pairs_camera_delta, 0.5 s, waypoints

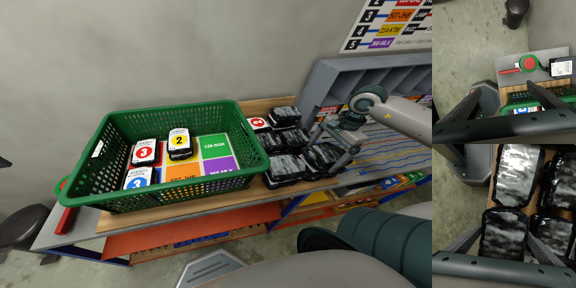R 436 54 600, 0 70 72, -22 -70 68, 120. L -536 99 322, 0 70 72, -20 -70 68, 128. Base. Head -18 46. Camera 595, 0 -70 -72

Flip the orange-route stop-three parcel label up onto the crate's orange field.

R: position x=-32 y=-73 z=-69 rotation rx=-1.9 ry=-6.7 rz=+6.8 grip=-10 | L: position x=+97 y=-52 z=+11 rotation rx=+2.4 ry=+8.8 rz=-8.5 | base forward=+0 left=+0 turn_left=+0.0 | head pan=+0.1 tilt=+0.0
